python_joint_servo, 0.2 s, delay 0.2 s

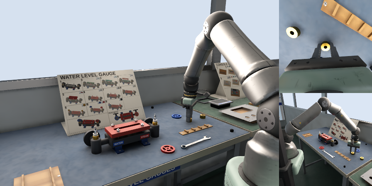R joints 71 48 -8 87 8 45 -60, 181 -570 868, 0 0 -100, 37 93 0, 29. Torso joints 545. Camera 321 472 1262, 12 -96 -24, -99 -12 0
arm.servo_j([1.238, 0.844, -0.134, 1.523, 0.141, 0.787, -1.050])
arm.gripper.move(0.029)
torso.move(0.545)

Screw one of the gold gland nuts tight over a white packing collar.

arm.servo_j([1.218, 0.743, -0.087, 1.600, 0.081, 0.805, -1.179])
arm.gripper.move(0.000)
